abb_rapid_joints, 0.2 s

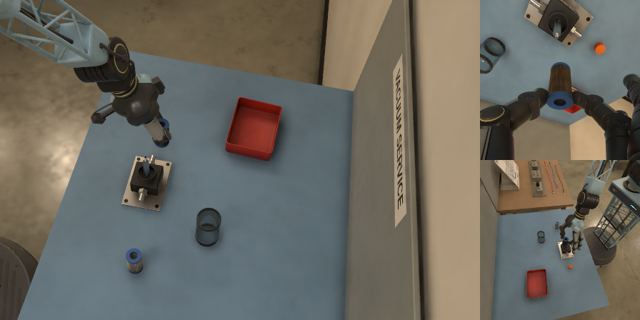R joints 14 34 29 121 -71 13 -29, 704 119 1048, 38 10 -92, -25 97 0, 30, tips 0 -28 176, 30 96 176, 0 25 177, -30 96 176. Torso joints 643. Camera 675 -633 2078, 16 52 -84, 98 -15 10
MoveAbsJ [14.2,34.1,28.8,121.3,-71.5,13.3,-28.9], vmax, fine, tool0;
g_MoveTo 29.6;
Set_thumb [0.0,-27.7,175.5];
Set_index [30.3,95.8,175.8];
Set_middle [0.0,25.1,177.5];
Set_ring [-30.3,95.7,176.0];
Set_torso [643.0];

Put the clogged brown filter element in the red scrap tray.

MoveAbsJ [14.5,39.4,31.7,114.3,-68.8,16.9,-34.9], vmax, fine, tool0;
g_MoveTo 14.6;
Set_thumb [0.0,-14.7,171.6];
Set_index [30.3,94.8,176.4];
Set_middle [0.0,5.1,170.5];
Set_ring [-30.3,94.7,176.6];
